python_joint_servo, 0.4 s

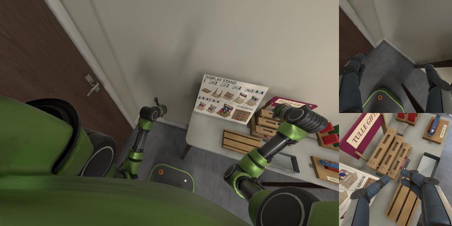R joints 27 15 125 17 -91 119, 551 -469 260, 29 -50 -82, -87 -50 0, 22, tips 0 -20 145, 12 19 146, -12 19 146. L joints -1 -14 129 17 -66 113, 500 228 112, 47 33 -82, 57 -82 0, 126, tips 0 75 145, 12 -74 147, -12 -74 147. Torso joints 618. Base. Camera 98 20 808, 49 16 -86, 30 -95 0
right.servo_j([0.464, 0.264, 2.175, 0.298, -1.582, 2.068])
right.gripper.move(0.022)
right.move_thumb(0.000, -0.020, 0.145)
right.move_index(0.012, 0.019, 0.146)
right.move_middle(-0.012, 0.019, 0.146)
left.servo_j([-0.025, -0.241, 2.244, 0.288, -1.157, 1.979])
left.gripper.move(0.126)
left.move_thumb(0.000, 0.075, 0.145)
left.move_index(0.012, -0.074, 0.147)
left.move_middle(-0.012, -0.074, 0.147)
torso.move(0.618)
base.move(0.000, 0.000, 0.000)

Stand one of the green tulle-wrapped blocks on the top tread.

right.servo_j([0.468, 0.266, 2.166, 0.302, -1.578, 2.066])
right.move_index(0.012, 0.018, 0.146)
left.servo_j([-0.034, -0.237, 2.242, 0.279, -1.157, 1.987])
base.move(0.009, -0.036, 0.000)
